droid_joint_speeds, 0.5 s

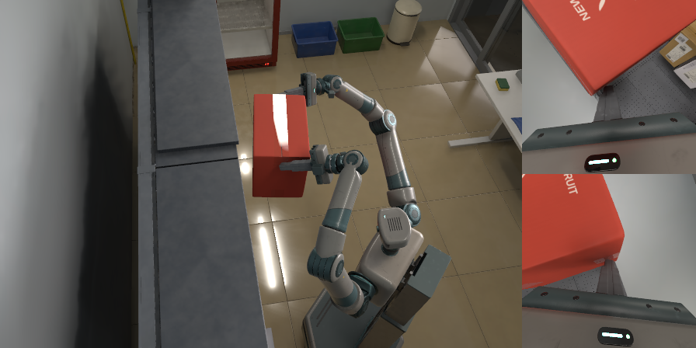R joints 124 39 -80 68 -28 38 -98, 706 -125 1647, 44 88 15, 34 -32 89, 0. L joints 164 18 -96 81 -89 106 -44, 498 145 1651, 85 32 -42, -50 23 -83, 0. Torso joints 678. Camera 41 938 2930, 32 -46 -82, -81 -59 1

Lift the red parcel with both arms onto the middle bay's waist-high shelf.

[0.00, 0.00, 0.00, 0.00, 0.00, 0.00, 0.00, 1.00, 0.00, 0.00, 0.00, 0.00, 0.00, 0.00, 0.00, 1.00, -0.089]
